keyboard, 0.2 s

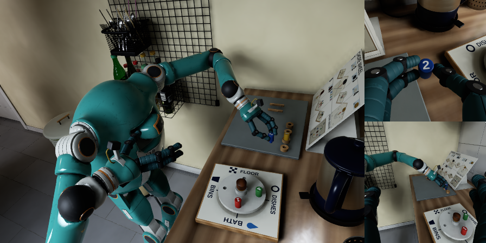R -136 424 499, 62 7 78, 78 -4 -62, 126, tips 0 -75 146, 12 74 147, -12 74 147. L 238 661 745, 53 60 -61, -75 0 -66, 16, tips 0 18 145, 12 -15 147, -12 -15 147. Base. Camera 777, -9 59 80, 99 15 0

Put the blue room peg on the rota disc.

L> a31 r1 s32 e5 x15
